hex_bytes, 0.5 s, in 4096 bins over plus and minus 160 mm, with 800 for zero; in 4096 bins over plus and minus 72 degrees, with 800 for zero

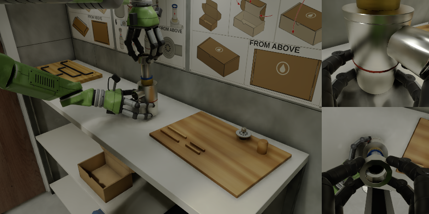R -55 223 801, 1 100 1, 83 0 -56, 31, tips 18 -23 146, 18 24 146, -18 24 146, -18 -23 146. L -56 394 803, 95 27 18, 18 0 -98, 56, tips 18 37 146, 18 -35 146, -18 -36 146, -18 38 146. Base. Camera 426, -1 45 89, 100 3 0

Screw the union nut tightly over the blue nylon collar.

7F57FE89A80885D800DEE80080080080D7F67F68067F57F280D7F97FF800800800800800800ACB800800800800800800800800800800800800800800800
